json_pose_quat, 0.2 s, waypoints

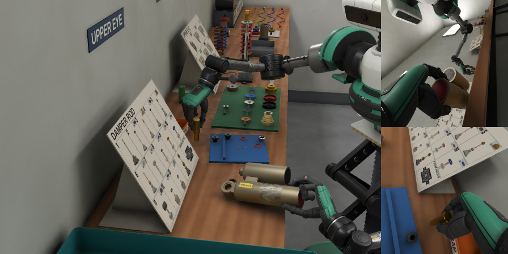R 614 -255 74, 1 0 -100, 94 35 1, 10, tips 16 29 124, 15 62 126, 7 45 62, -10 43 56, -22 42 51. L 518 227 52, 63 -76 -13, 53 55 -65, 47, tips 4 -12 123, 25 -74 125, 8 -75 125, -10 -43 56, -22 -42 51. Base. Camera 1161 1252 767, -30 -87 -40, -94 33 0
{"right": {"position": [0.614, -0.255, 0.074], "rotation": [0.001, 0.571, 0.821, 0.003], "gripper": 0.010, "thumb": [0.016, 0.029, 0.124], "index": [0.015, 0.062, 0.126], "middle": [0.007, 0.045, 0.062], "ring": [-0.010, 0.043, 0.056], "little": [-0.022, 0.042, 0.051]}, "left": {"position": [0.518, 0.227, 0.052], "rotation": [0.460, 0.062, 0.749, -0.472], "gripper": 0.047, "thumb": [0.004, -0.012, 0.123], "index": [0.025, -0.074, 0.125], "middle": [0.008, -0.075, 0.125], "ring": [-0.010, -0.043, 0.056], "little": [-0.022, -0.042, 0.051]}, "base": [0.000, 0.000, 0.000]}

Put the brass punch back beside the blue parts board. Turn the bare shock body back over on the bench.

{"right": {"position": [0.613, -0.258, 0.070], "rotation": [0.002, 0.571, 0.821, 0.002], "gripper": 0.000, "thumb": [0.017, 0.046, 0.119], "index": [0.018, 0.044, 0.120], "ring": [-0.011, 0.042, 0.056], "little": [-0.022, 0.042, 0.052]}, "left": {"position": [0.520, 0.231, 0.055], "rotation": [0.374, -0.064, 0.756, -0.533], "gripper": 0.032, "thumb": [0.022, -0.056, 0.110], "index": [0.021, -0.053, 0.119], "middle": [0.007, -0.057, 0.121], "little": [-0.021, -0.041, 0.052]}}
